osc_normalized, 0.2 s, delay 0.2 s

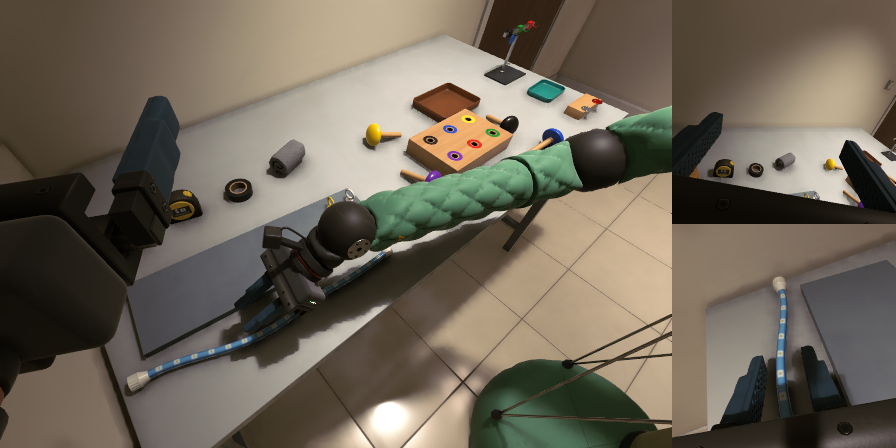R 722 506 71, 27 79 -54, 95 -33 0, 33. L 692 577 458, 79 -61 -7, -60 -80 8, 110. Camera 475 584 573, 42 -48 -77, -74 -68 2

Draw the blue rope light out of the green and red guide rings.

[-0.038, -0.104, 0.137, -0.002, -0.001, -0.004, -1.00, -0.002, -0.002, 0.002, 0.000, 0.000, 0.000, -1.00]
